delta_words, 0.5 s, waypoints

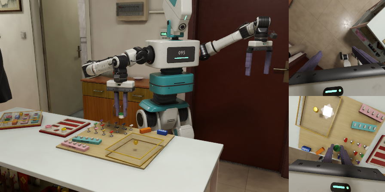R -112 409 1235, 1 100 0, -96 1 26, 27. L 605 225 1388, 0 100 0, -90 0 -44, 128. Base. Camera 538, 0 25 97, 100 0 0

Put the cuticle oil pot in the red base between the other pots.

R left 129 down 3 away 22 ccw 36 close 3 L right 0 tipaway 0 B500500500
